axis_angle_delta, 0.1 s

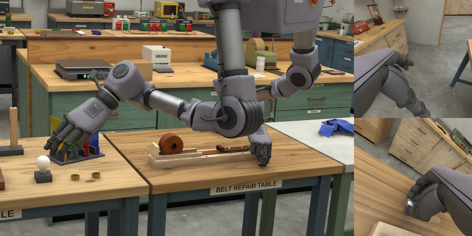R 200 -437 15, 0 0 -100, -78 62 0, 17, tips 15 29 125, 22 61 126, 5 62 125, -11 40 65, -27 38 58. L 328 412 247, 48 9 -87, 17 -98 0, 96, tips 15 12 123, 26 -105 124, 5 -106 125, -16 -106 122, -40 -102 103. Base. Camera -664 1326 682, 56 -79 -26, -80 -59 6

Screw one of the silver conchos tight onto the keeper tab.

right position: 0.0 0.1 0.0; rotation: 0.68 -0.73 -0.10 0.1; gripper: 0.2; thumb: 0.1 1.1 -0.3; index: 0.0 -0.5 -0.2; middle: 0.0 -0.4 -0.1; ring: 0.0 0.0 -0.3; little: 0.0 0.0 -0.3
left position: 0.0 0.0 0.0
base: 0.0 0.0 0.0
